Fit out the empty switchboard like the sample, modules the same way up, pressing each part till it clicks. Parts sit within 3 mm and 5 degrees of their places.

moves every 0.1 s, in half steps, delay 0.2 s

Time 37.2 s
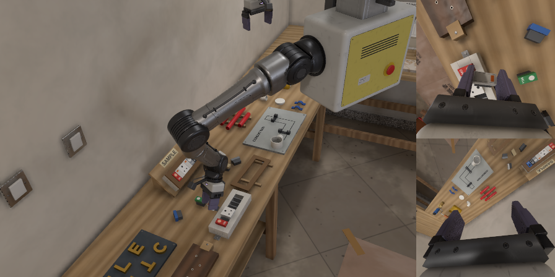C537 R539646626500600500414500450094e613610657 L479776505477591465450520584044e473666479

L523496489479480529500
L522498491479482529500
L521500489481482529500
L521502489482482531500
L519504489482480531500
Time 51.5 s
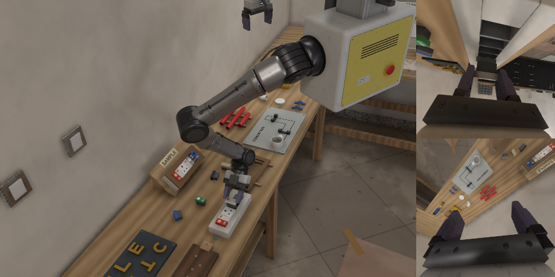C537 R539646626500600500414500450094e613610657 L501781515469575442588500453043e473683513

L500518502
L500516502
L500516500
L500516500
hold
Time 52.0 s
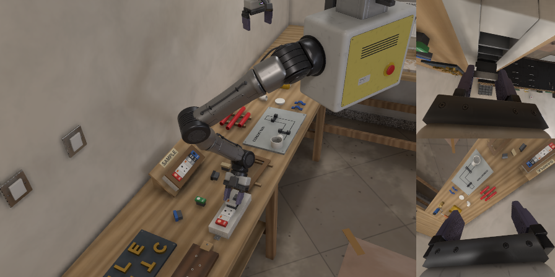C537 R539646626500600500414500450094e613610657 L501785516470576442588499453043e474685514

hold
L500500500
hold
L500502500
L500506500
L500510500500500500512
L500510500
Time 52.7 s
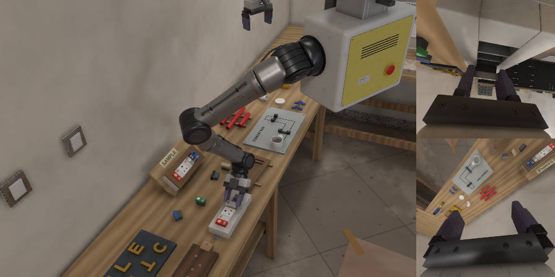C537 R539646625500600500414500450094e613610657 L501787515470576442588499453043e474686514

hold
hold
hold
hold
L498496498
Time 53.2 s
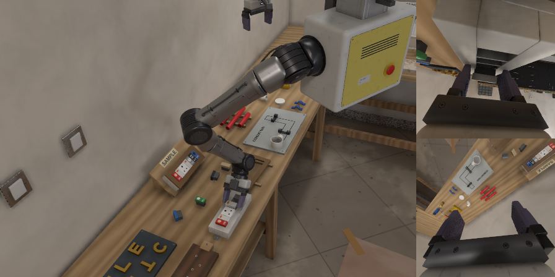C537 R539646626500600500414500450094e613610657 L501788516470576442588499453055e475687515

L496480494
L493462486
L493458482
L497466478
L511482477
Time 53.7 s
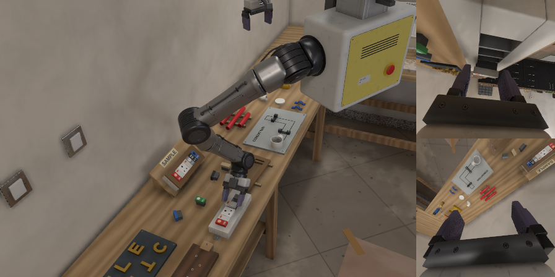C537 R539646626500600500414500450094e613610657 L500784514469576442588500453055e473684513

L527496477
L533504480
L529508486
L516516493
L506524498
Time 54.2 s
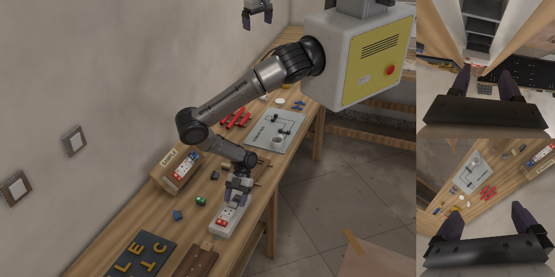C537 R539646625500600500414500450094e613610657 L504780509470576442588499453055e472682509

L500526500
L500526500
L500524502
L500524502
L500522502
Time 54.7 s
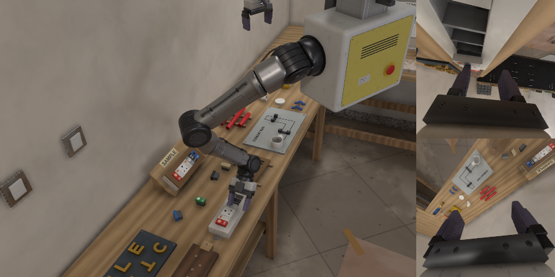C537 R539646625500600500414500450094e613610657 L506784507469575442588500453055e475686510

hold
hold
L500504500
L500494506500498496500
L500484530504488496500
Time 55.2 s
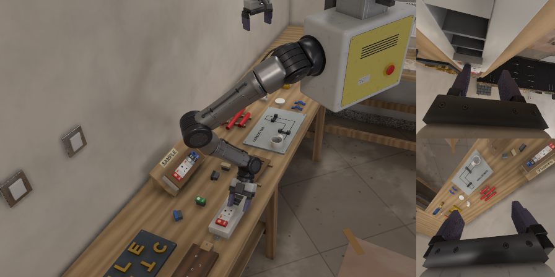C537 R538646625500600500414500450094e613610657 L506786508468575442588501453055e475687511

L499476560508476498500
L499478588510470497500
L501486604512468499500
L502492612512470499500
L502494612510472499500
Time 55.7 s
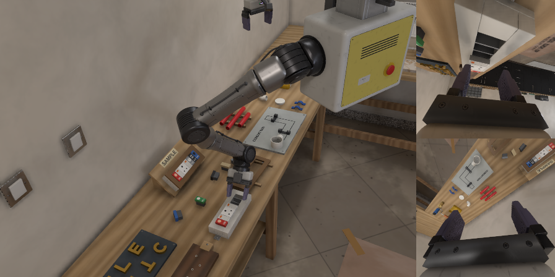C537 R539646625500600500414500450094e613610657 L506781521480579443595502469055e473684512

L500496612508474500500
L500500614510476499500
L500502612510476499500
L500504612510476499500
L500506612510476499500
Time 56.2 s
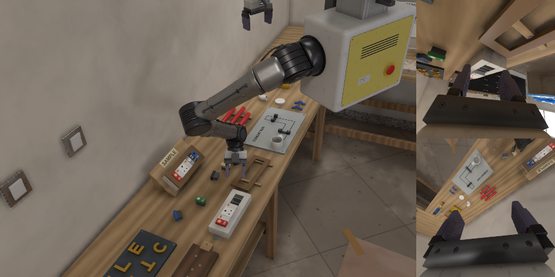C537 R539646626500600500414500450094e613610657 L506780551494584447600503493055e474686525

L500508612510474499500
L500510612510472499500e527514565
L500512610510472501500e531514564
L501516598510472501500e533516556
L502522582512472499500
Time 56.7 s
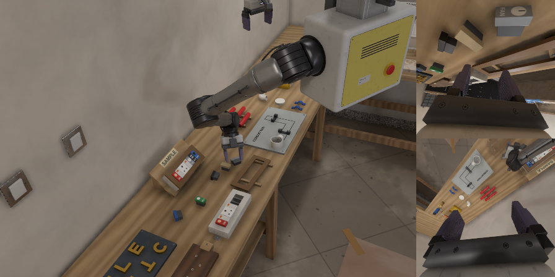C537 R539646625500600500414500450094e613610657 L506782580506589454598502518055e480690540

L501524564510474499500
L500524546508480500500
L501518524506488500500
hold
hold
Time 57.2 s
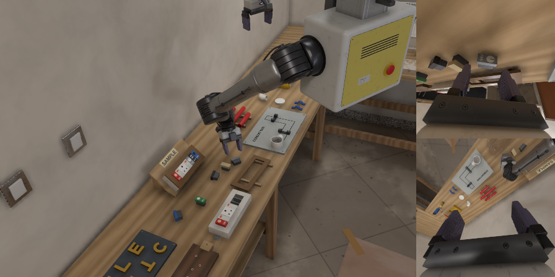C537 R539646626500600500414500450094e613610657 L507788598516592463592500539055e489694551

hold
L500524500500502502500
L500546500500504502500
L502550500
L500538500
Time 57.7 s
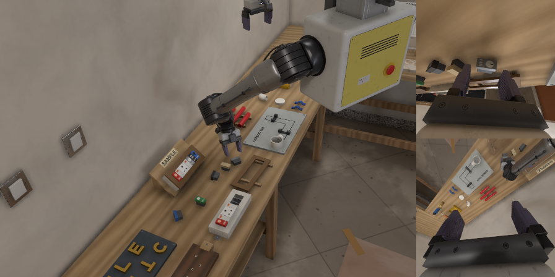C537 R539646626500600500414500450094e613610657 L506791599515592464592500539055e490696552

L498520500
hold
hold
L500500500500500500477
hold
hold
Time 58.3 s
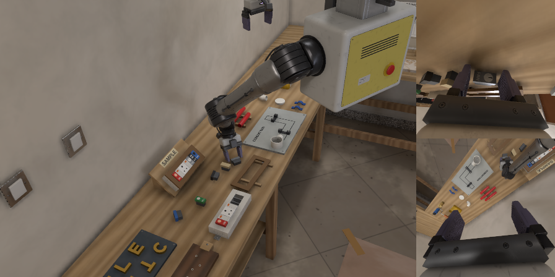C537 R539646626500600500414500450094e613610657 L507798599515592464592500538055e496700555

hold
hold
hold
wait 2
L498478492500494506500
L497458484501486514500
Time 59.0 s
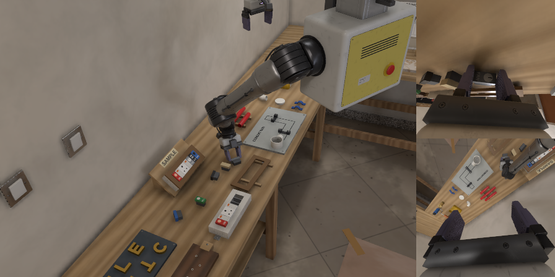C537 R539646626500600500414500450094e613610657 L507798599515592464592500538044e496700555

L495454476501478522500
L497464474499474524500
L499470472499472526500
L496474468501472528500e473480475
L496476464502472530500
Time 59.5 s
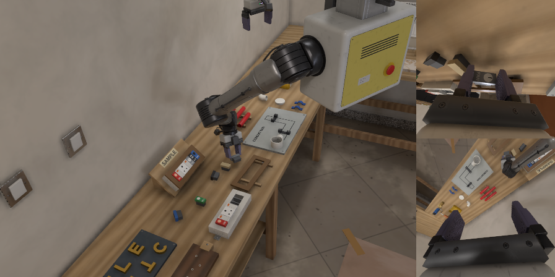C537 R539646625500600500414500450094e613610657 L506790594507594466585512551044e488695548

L496478462501472528500
L498478458501472528500
L496480454499472528500
L496482452499472528500
L498484452501472528500
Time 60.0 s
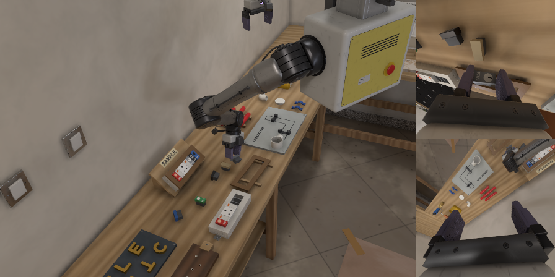C537 R539646626500600500414500450094e613610657 L505783585491594467564531570044e481691540

L497484448501472528500
L497484446501472528500
L495486446499472528500
L497488444499472528500
L497490444501472528500
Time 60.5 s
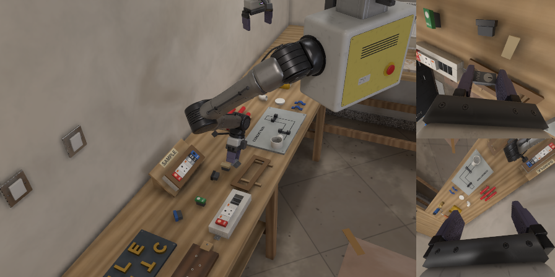C537 R539646625500600500414500450094e613610657 L504778572476590464535543583044e479690532

L499490444501472528500
L497492442501472528500
L497494444501472528500
L497494444499472528500
L499494444499472528500
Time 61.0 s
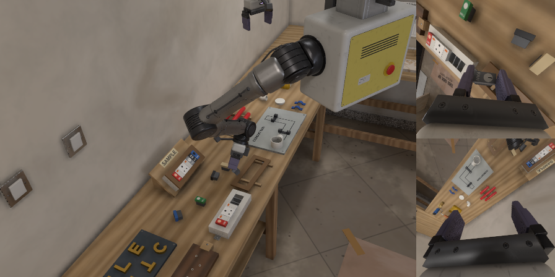C537 R539646626500600500414500450094e613610657 L503776557464583457501546589044e478691524

L499496446501472528500
L499496446502472530500
L497498448501472528500
L499498450501472528500
L499500450499472528500
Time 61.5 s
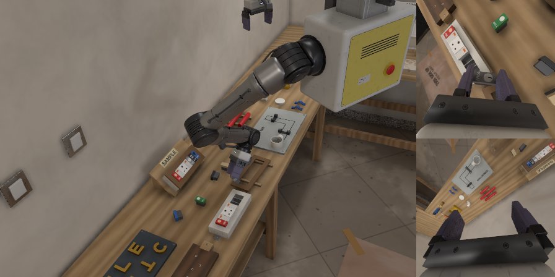C537 R539646625500600500414500450094e613610657 L503774543456573448467541585044e479693517

L500500454499472528500
L500502458501472528500
L500502460501474528500
L500504462501474528500
L500504466501472528500
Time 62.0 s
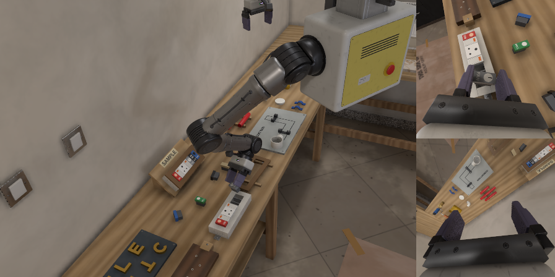C537 R539646626500600500414500450094e613610657 L503774530453561436437528573044e482696511

L501504472501472528500e508510494
L501506474501474528500
L501512478501476524500
L503516482499480518500
L501512490501488510500
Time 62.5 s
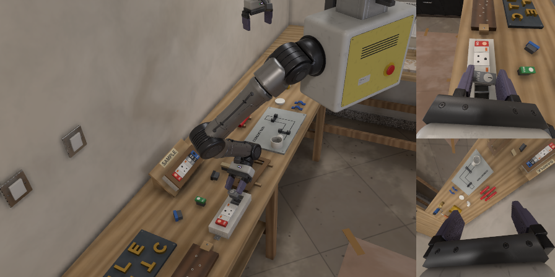C537 R539646626500600500414500450094e613610657 L503776522456551426417508555044e484698508

hold
hold
hold
hold
hold
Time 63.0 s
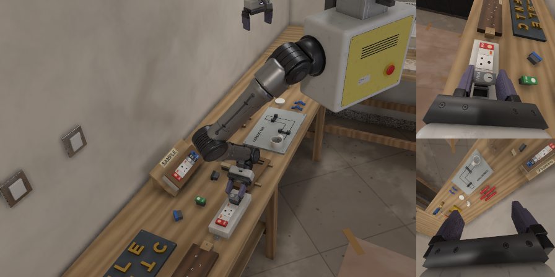C537 R539646626500600500414500450094e613610657 L503778519459547422412500547044e486700507

L500508500500502502500
L500516500
L502520500
L500518500
L500516500
L500514500
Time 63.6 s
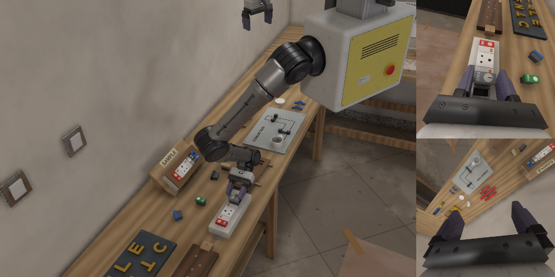C537 R539646626500600500414500450094e613610657 L503781519458547422412500547044e487702508

hold
L500504500
hold
hold
L500508500
L500516500
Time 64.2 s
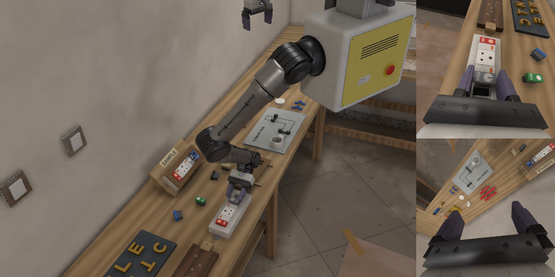C537 R539646625500600500414500450094e613610657 L503783519458547422412500547044e489703509

L500520500
L500520500
L500518500
L500520500
L500520500
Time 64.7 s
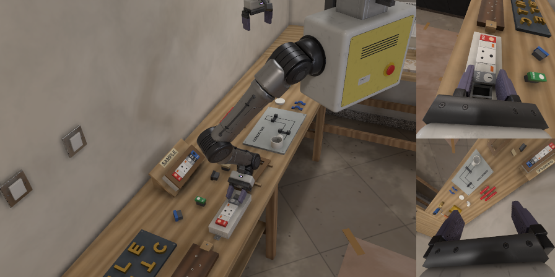C537 R539646625500600500414500450094e613610657 L503786519458546422412500547044e490705510

hold
L500506500
L500500500
L500498500
hold
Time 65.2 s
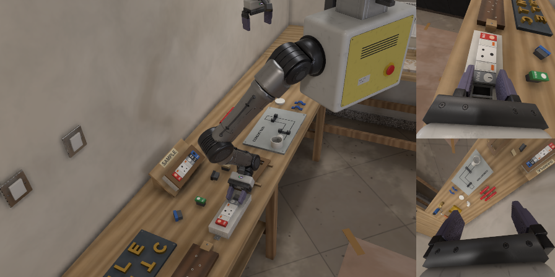C537 R539646625500600500414500450094e613610657 L503787519458546421412501547044e491705511

L500498500
hold
L500498500500500500512
hold
hold
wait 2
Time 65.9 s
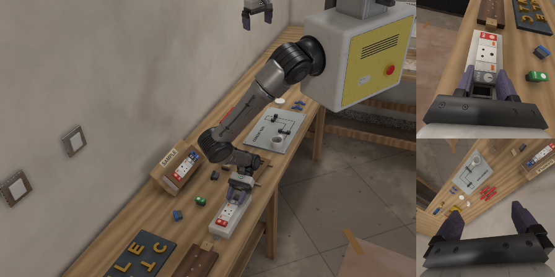C537 R539646626500600500414500450094e613610657 L503787519458547422412500547043e490705510

hold
L500498500
L500488500
L498478502500502498500
L495476510504510492500
L489482521507520484500
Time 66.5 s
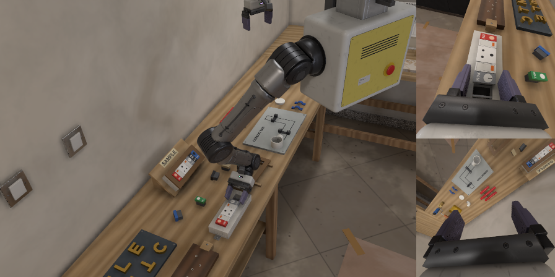C537 R539646626500600500414500450094e613610657 L503786519458547422412500547055e490704510

L486488531509526478500
L484492535509528474500
L482494537511530473500
L480494539511530475500
L478496543511530475500
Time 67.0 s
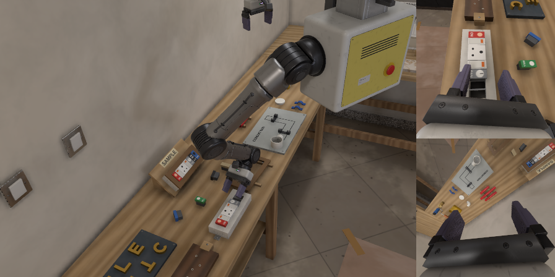C537 R539646626500600500414500450094e613610657 L500781525454558433422509562055e484699509

L478498547511528473500
L478500549509528474500
L479500551509530476500
L477502553511530475500e481474511
L477502553511528475500
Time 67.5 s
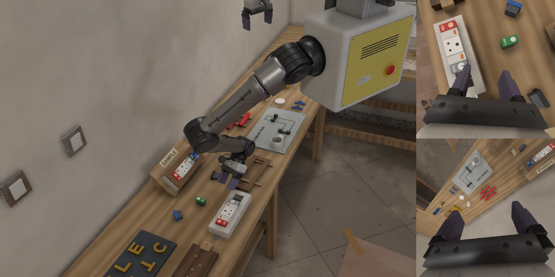C537 R539646625500600500414500450094e613610657 L495780536454574452445519581055e479692510

L477504553511528475500
L479506553511530473500
L479506551511530473500
L479506551511528475500
L480508549511528475500
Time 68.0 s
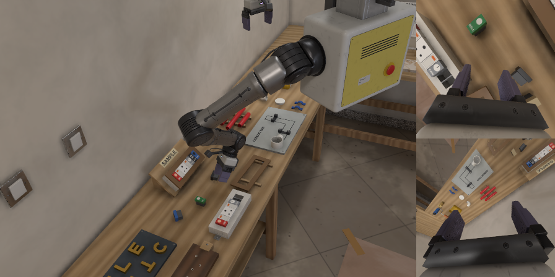C537 R539646626500600500414500450094e613610657 L489781550462588471473520594055e475686512

L482510547511528473500
L484512543511530473500
L486512539511530475500
L490514535511530475500
L491516528511528475500
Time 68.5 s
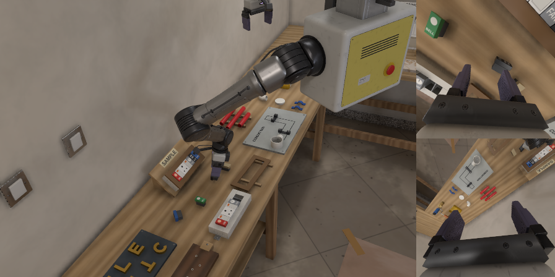C537 R539646626500600500414500450094e613610657 L484784563478597487503514599055e472683514

L493520524509526476500
L495520518507524478500
L497514512505514488500
hold
hold
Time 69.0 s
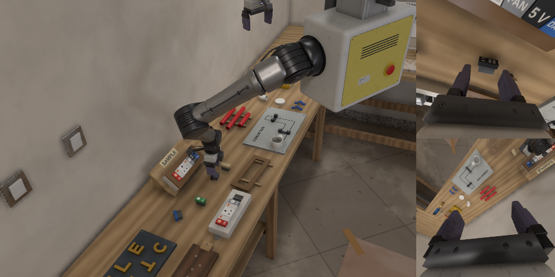C537 R539646626500600500414500450094e613610657 L482788570498600499529502596055e472682516

L500500500500500500500
L500500500
L500504500
L502522500
L502542500500500498500
L502548500
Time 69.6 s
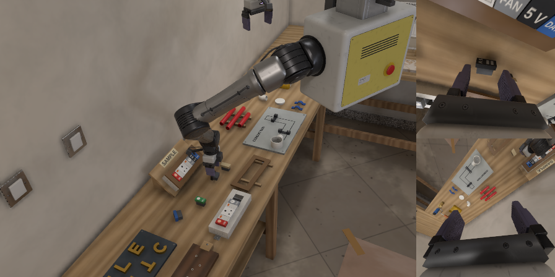C537 R539646625500600500414500450094e613610657 L482789571500600500531500595055e472683517

L500540500
L500522500
hold
hold
L500500500502500500477
